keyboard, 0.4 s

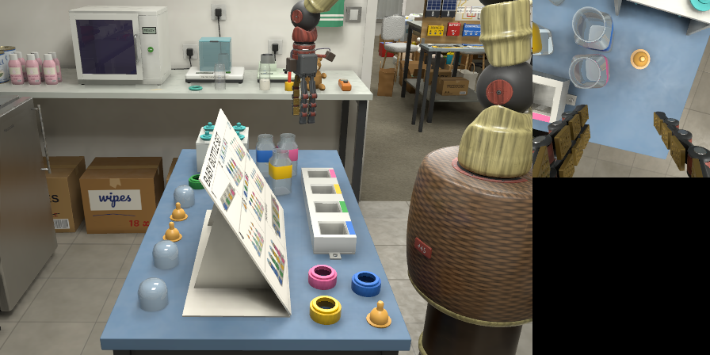R 107 410 1473, 0 100 0, -30 -1 95, 80. Base. Camera 578, 0 39 92, 100 -1 0

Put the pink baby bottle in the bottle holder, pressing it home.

> a29 f1 s49 q2
